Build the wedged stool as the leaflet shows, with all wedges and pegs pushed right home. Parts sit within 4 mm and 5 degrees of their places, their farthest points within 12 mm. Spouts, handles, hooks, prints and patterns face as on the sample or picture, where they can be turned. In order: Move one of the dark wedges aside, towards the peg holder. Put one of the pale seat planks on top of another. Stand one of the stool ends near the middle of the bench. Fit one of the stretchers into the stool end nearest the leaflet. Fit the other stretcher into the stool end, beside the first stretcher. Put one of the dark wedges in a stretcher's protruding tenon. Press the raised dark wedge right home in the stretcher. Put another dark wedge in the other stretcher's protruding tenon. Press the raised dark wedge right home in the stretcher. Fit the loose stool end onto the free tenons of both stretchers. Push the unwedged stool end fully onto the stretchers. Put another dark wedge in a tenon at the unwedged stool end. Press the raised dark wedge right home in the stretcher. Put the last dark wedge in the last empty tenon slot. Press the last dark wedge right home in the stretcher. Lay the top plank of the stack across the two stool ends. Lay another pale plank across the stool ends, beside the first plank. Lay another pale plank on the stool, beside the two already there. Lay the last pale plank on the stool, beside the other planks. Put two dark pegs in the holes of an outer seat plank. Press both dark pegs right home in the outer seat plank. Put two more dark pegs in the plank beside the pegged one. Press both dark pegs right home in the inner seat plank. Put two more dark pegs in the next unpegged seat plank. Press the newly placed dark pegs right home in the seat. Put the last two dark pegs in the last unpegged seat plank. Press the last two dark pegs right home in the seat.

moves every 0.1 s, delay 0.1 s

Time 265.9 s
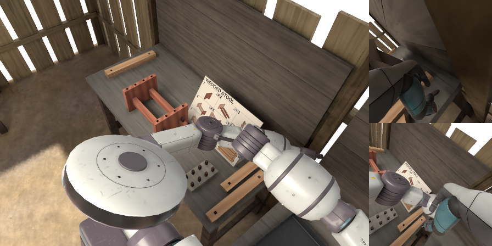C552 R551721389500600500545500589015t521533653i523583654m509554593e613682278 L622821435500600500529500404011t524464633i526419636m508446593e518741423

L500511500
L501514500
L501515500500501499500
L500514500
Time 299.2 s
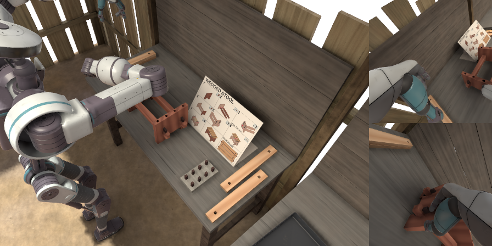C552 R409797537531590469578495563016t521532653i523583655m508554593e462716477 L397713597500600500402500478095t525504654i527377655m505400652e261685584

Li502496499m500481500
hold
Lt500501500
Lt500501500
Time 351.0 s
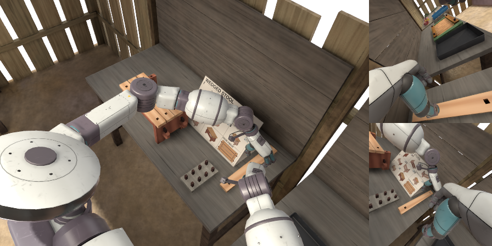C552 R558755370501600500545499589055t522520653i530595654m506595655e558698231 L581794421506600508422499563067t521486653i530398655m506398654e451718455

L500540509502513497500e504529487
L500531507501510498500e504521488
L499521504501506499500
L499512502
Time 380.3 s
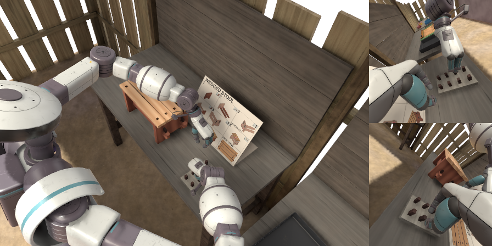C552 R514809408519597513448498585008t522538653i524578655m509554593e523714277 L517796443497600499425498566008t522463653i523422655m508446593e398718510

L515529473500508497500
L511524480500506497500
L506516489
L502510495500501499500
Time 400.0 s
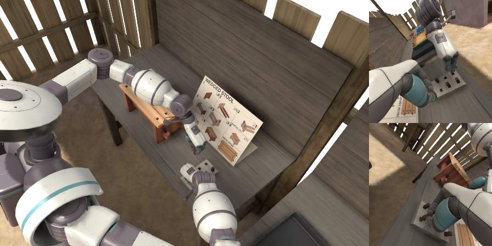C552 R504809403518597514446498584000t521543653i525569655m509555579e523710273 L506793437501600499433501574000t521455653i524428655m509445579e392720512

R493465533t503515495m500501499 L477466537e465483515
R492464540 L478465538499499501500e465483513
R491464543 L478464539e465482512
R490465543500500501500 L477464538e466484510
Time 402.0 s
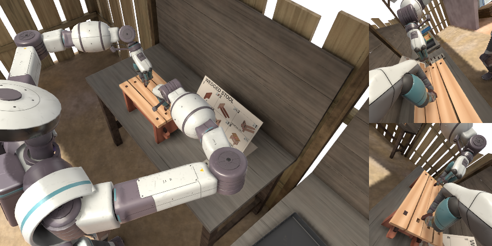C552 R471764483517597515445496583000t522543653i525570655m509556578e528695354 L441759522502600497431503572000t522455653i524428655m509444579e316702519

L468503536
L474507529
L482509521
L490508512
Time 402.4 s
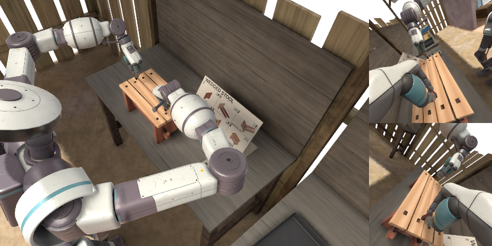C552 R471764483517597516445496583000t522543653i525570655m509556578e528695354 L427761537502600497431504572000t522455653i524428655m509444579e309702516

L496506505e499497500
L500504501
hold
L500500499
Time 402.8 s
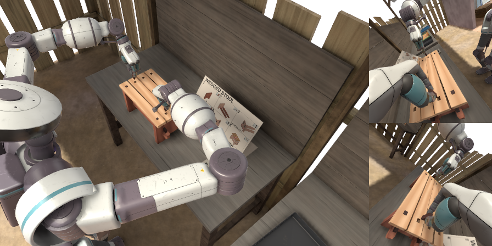C552 R471764483517597516445496583000t522543653i525570655m509556578e528696354 L424764541502600498430503572000t522455653i524428655m509444579e308702516

hold
R500501500
R500503500 L500502500
R500505499 L501505500
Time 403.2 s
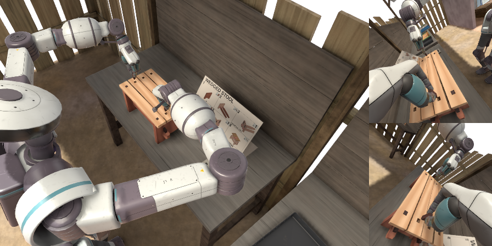C552 R471764483517597516445496583000t522543653i525570655m509556578e528696354 L424763540502600498430503572000t522455653i524428655m509444579e308702516

R500507499499501499500 L501508501499499500500
R500509500499502498500 L501511501499499499500
R499511500 L500512501499500499500
R499512499 L499512500
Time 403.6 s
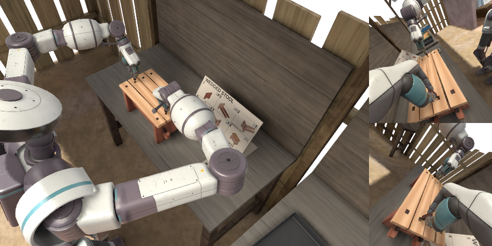C552 R472767483518597515446497584000t522543653i525570655m509556578e528697355 L425767541502600497430504571000t522455653i524428655m509444579e308703516

R500512499 L500512500
R501512500t502511497i501488496 L500512500t502488496i502512496
R501509500t501504499i501496499 L500510500t501496499i501504499
R500505500t500499500i501500500 L500507500t500501500i500499500
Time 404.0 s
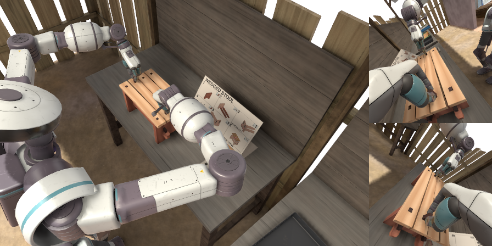C552 R471772483518597515446497584000t522543653i525570655m509556578e528700355 L425772541503600496430505571000t522455653i524428655m509444579e309704516

Ri501500500
Rt500499500i500500499 Lt500501500
Ri499501500 L500499500i500499500
Rt500497500i499503500 L500498500t500503500i499497500
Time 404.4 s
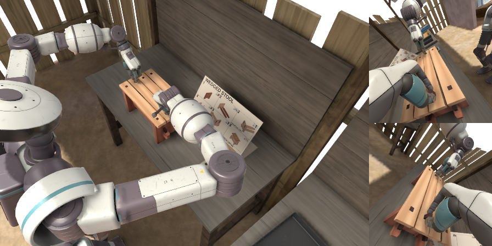C552 R471774483518597515446497584002t522541653i525571655m509556578e528701355 L425774541503600496430505571001t521457653i524426655m509444579e309705516

R500499500t500493500i498509500m500499504 Lt501507500i499493500m500501503
Rm500499505 Lt500507500m500502505
R500499500t500497500m500499510 L500499500m500501509
R500498500m500500506 L500498500i500499500m500499506
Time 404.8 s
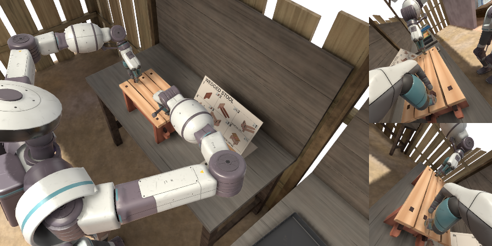C552 R471773483518597515446497584011t521535653i523579655m509555582e528701355 L425773541503600496430505571009t522463653i523420655m509445582e309705516

R500494500t500501500m500501505 L500494500m500500504
R500489500m500500503e500490500 L499489500m500500503
R501482498m500500503 L498482501499500499500
R503478495501500501500m500500503 L497478504m500500503
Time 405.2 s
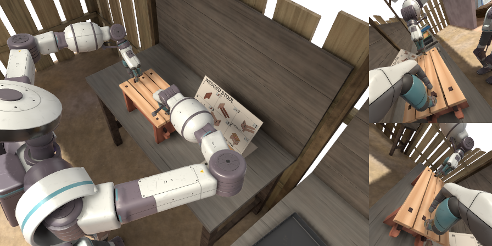C552 R471771483518597515446497584012t521535653i523581655m509555589e528699355 L424771541503600496430504571012t521464653i523419655m509446589e308704516

R506485489504499503500 L492485508498500497500m500500503
R509494485505497505500m500500502 L489494511496500496500
R509505486505497504500 L491505510496500496500
R506511491504498503500 L496511507497501497500
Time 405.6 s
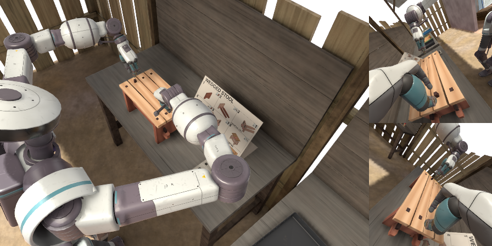C552 R474765479515597520445492583012t521536653i523581655m509555592e530698347 L421765544507600493430510571012t521464653i523419655m509446592e306703515

R502516497 L498517503
R501518501499500500500e500507501 L499518501500500501500
R500520501498501499500e499504507 L500519500502500502500e502500501
R499519501497501498500 L501520499504500503500
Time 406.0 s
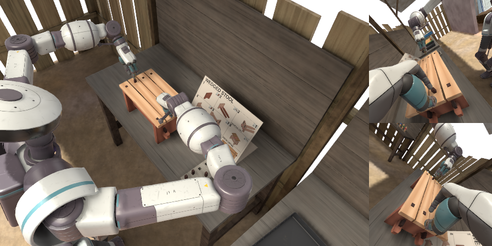C552 R475771477512597523443488582012t521536653i523581655m509555593e531703343 L420770545509599490431513571012t521464653i523419655m509446592e306705515

R499518502495501497500 L501518498505500505500
R499518502493502496500 L501517498506500505500
R500519502493502496500 L500519499505500505500
R501522502494501497500 L500522501503500505500i499498501
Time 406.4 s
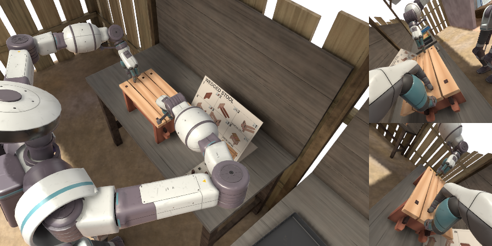C552 R475776477516597517445494583011t521536653i523580655m509555593e530702348 L421775544504600497431505572010t521464653i524421654m509446592e308705516

R502523502 L500523503i499496501
L498523504i499494502
R503523501 Li499492503
Li498491503
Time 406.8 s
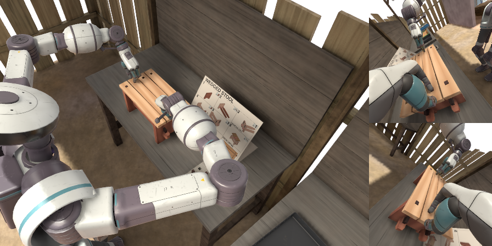C552 R474776477517597517446495584011t521536653i523580654m509555593e529702349 L422776543502600498430503572009t521464653i524425653m509446592e309705516

Rt500501500 L497521505t500498500i499492503
R502519501i500501500 L497518505i499494502
R502513501t501506499i501496499m500499498 L497512504t501493499i500499501m500500499
R501504500t501512497i502490498m500499496 L498502502t501488497i501506499m500501496
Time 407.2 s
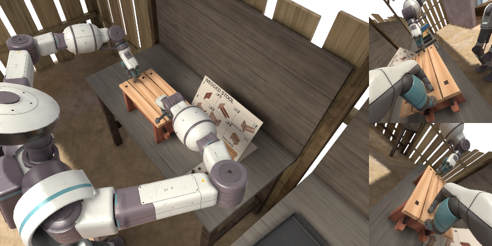C552 R474776477517597517446495584011t522536653i523580654m509555593e529703349 L421775543502600498430503571008t522463653i524424653m509446592e309705516

R502494499t501514496i502486497 L500491499t501484495i502511497
R507488493i502488497m500500496e500483496 L505481491503500501500t501489496m500500496
R512485487498500500500t500507498i501493498m500500496e501482487 L512474481503500499500t499511503i498491503m500500503
R520496477498500502500t499488504i498511504m500500503 L519482468i498489504m500500503
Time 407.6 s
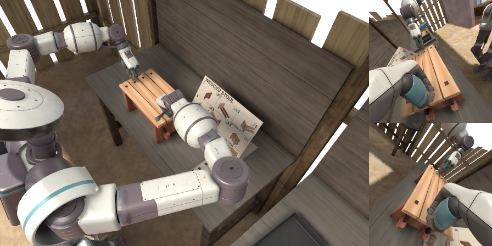C552 R475774477518598513445499584000t523550650i525568651m509554588e530700348 L422772543500600499430501572000t523449649i525432651m509446588e307704516

R528512471497501503500m500500503 L525494460501500499500
R533522470497501503500t499489503 L530501456501501499500m499499502e508500503
R535525470498500503500m499500503 L531502456501501498500e509499503
R535526469498500503500 L530502455e513501504
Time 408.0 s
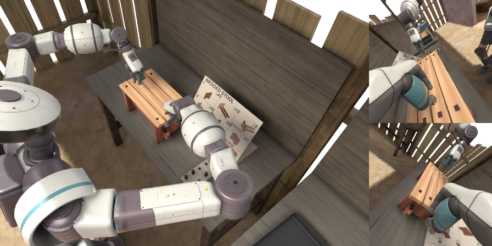C552 R486775465515598510446500584007t522539653i523578655m509554590e532700336 L432767527502600502431500572008t521462653i523421655m509446592e309703516

R535524468498501503500 L529501454501500498500e515503504
R534526466497501504500 L529502453501500498500e518504505
R535525466497500504500 L530502453501501497500e521503505
R536526467497500503500 L530503454e524502506
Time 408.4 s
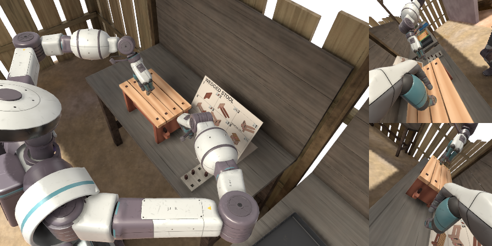C552 R501785452511599507447500585008t521537653i523579655m508554593e533705320 L445767508504600504431500572009t522463653i523421655m508445593e316704519

R536525469498501503500 L531503454501500498500
R534527468498501503500e496513474 L530503454501500498500
R534524468498500503500e495509476 L530501454501501497500
R533524469498500503500e495510480 L529503455
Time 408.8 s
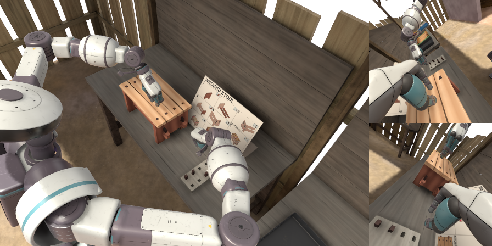C552 R516796437506600504447500585008t521537653i523579655m508554593e531711307 L458767488507600506431500573009t522463653i523421655m508445593e328705521

R530527470497501503500 L528507455501500498500
R525523477498501502500 L529511457501500498500
R518518484499500501500 L528516458501500497500
R510515491 L526524459e538513498
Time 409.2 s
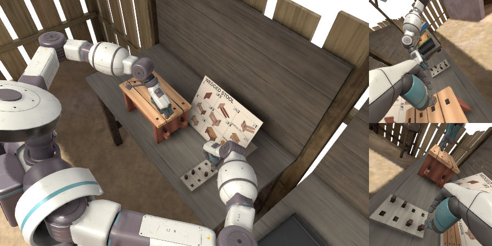C552 R529805425502600502448500585008t521537653i523579655m508554593e529716299 L471769469510599508432500573009t522463653i523421655m508445593e343707522

R504510496499500500500 L525528461501501498500e539514497
R501505499 L525529462501501498500e540516495
L525531461501500498500e539520492
L525531461501500497500e539521490
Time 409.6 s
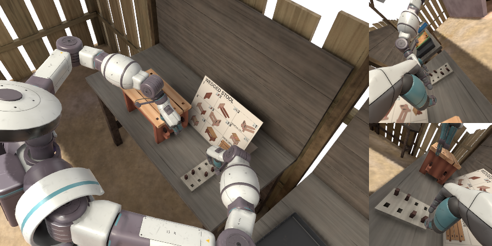C552 R532810422501600501447500585008t521537653i523579655m508554593e529718299 L482780452512599510432501573009t522463653i523421655m508445593e361713521

L525531462
L524532462501501498500
L526530462502501498500
L524531463502500498500
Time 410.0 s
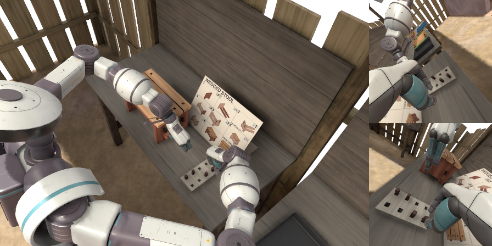C552 R532810422501600500447500585008t521537653i523579655m508554593e529718298 L493792435515598511433502574009t522463653i523421655m508445593e378722516

L522531466501500498500
L518528473501500498500e525521483
L513523480501500498500
L508517490
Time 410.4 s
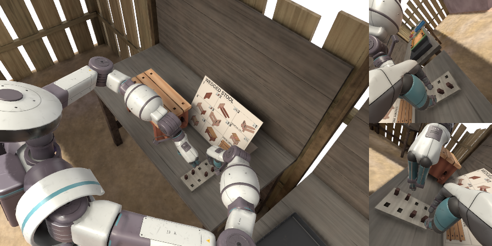C552 R532810422501600500447500585008t521537653i523579655m508554593e529718299 L503804421516598513433502574009t522463653i523421655m508445593e393732508

L503511495
L501505500
hold
hold
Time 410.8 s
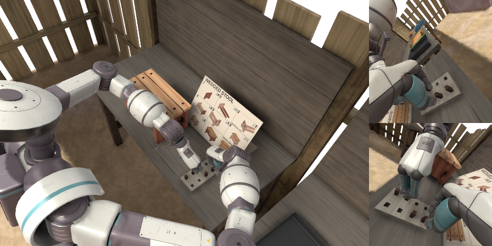C552 R532810422501600500447500585008t521537653i523579655m508554593e529718299 L505809418517598513433502574009t522463653i523421655m508445593e395736506

hold
hold
R500502500 L500502500
R500505500 L500505500
R499508500 L499509500
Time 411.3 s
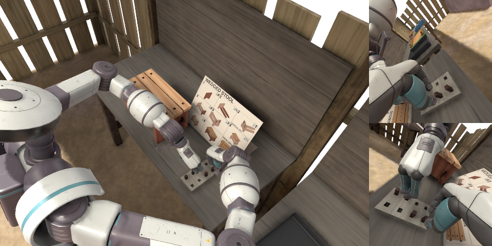C552 R532810422501600500447500585008t521537653i523579655m508554593e529718299 L505810418518598513433502574009t522463653i523421655m508445593e395736506

R500511500501500499500 L500511499
R500512500e500502502 L500512499499500500500
R500512500 L500512499
R500509500 L500509501
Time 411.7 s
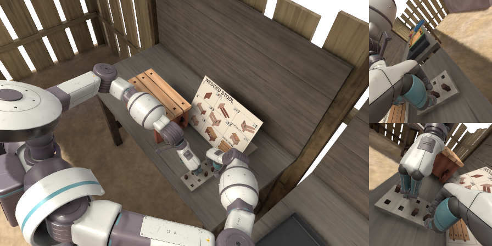C552 R532815422502600501447500585008t521537653i523579655m508554593e529720299 L505814418518598512433503574009t522463653i523421655m508445593e395739505

R500506500 L500506500
hold
hold
R500501499t500503500i500497500 L499501500t500497500i500502500
Rt500506500i501494500 Lt500493500i501506500
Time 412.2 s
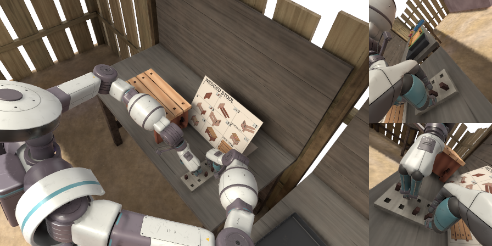C552 R532817423502600501447500585008t521537653i523579655m508554593e529721300 L505816418518598512433503574009t522463653i523421655m508445593e395740504

Rt500506500i501494500
Rt500506500i501494500 Lt500494500i501506500
Rt500505500i501494500 Lt499495500i500506500
Rt500504498i500495498 Lt500496498i500504498
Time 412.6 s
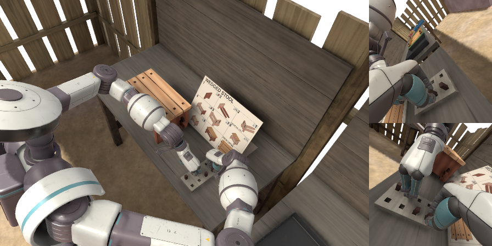C552 R532817422502600501447500585000t521543654i524573656m508554593e529721300 L505816418518598512433503574000t522457654i524426655m508445593e394740504

Rt501510496i502490496m501500497 Lt501490496i501510496m501500497
Rt502516494i503485494m501499496 Lt502484494i503515494m501501496
Ri503484494m500500496 Li503516495m500500496
Rt502515495m500500496 Lt502485495i503516494m500500496
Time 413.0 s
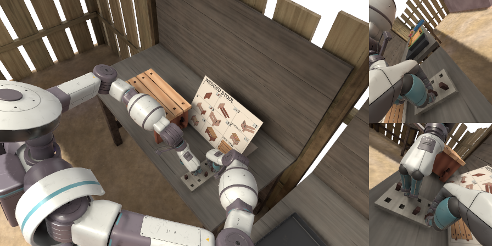C552 R532817422502600501447500585000t521545653i525571655m509554590e529721300 L505817418518598512433503574000t521455653i524428655m509446590e394740504

Rm500500496 Lm500500496
Rm500500496 Lm500500496
Rm500500496 Lm500500496
L500499500
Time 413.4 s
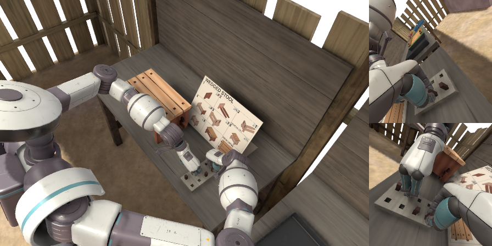C552 R532817422502600501447500585000t522545653i525571655m509554585e529721300 L505816418518598512433503574000t521455653i525429655m509446585e394740504

Rm500500496 L500497500i502515495m500500496
L500494500
L500489500
Rm500502498 L500483501t503485495m500499498
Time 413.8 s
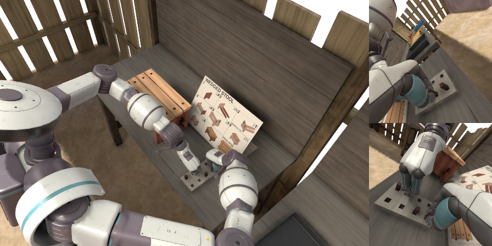C552 R532817422502600501447500585000t521545653i525571655m509554580e529721300 L505815418518598512433503574000t521455653i525428655m509445580e394740504

R500498500 L497475507
R500494500 L493469514e492476513
R499488501500501499500 L488465523e483471517
R498482502 L484464530
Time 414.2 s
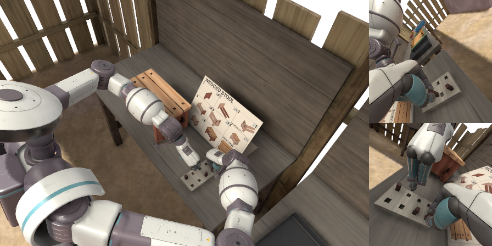C552 R532816422502600501447500585000t522545653i525571655m509556579e529720299 L503805421518598513433503574000t521455653i525428655m509444579e393734508

R494474506 L481464536
R489469511 L479467539
R482465518e505483508 L480466540
R477463524500499500500e505481514 L480466541
